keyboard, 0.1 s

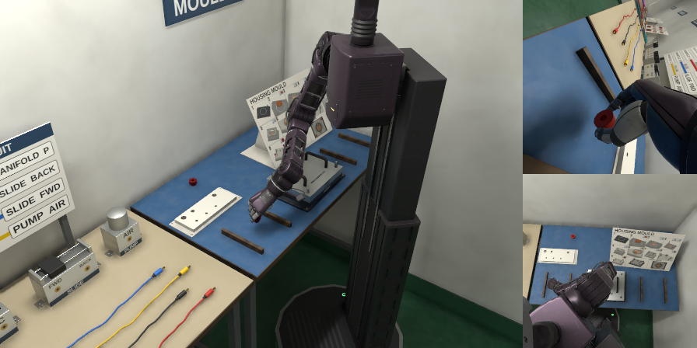R -20 1021 1220, -31 91 29, -67 0 -74, 15, tips 13 19 104, 13 56 105, 6 37 56, -8 34 51, -18 33 46. Base. Camera 1070, 0 57 82, 100 0 0

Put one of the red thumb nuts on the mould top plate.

> a8 r16 w11 k1 e2 l1 x14 middle 0 0 -1
